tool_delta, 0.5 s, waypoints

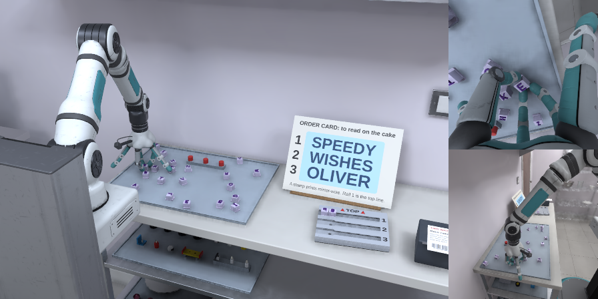R -318 839 1547, 0 100 0, 19 0 98, 25, tips 0 -20 146, 109 -35 133, 12 17 146, -12 17 146, -112 -36 130. Base. Camera 860, -1 45 89, 100 2 0

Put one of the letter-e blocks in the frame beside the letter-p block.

R500500500500500500480t500508497i500500499m496493497r505493497l503501503 B500500500
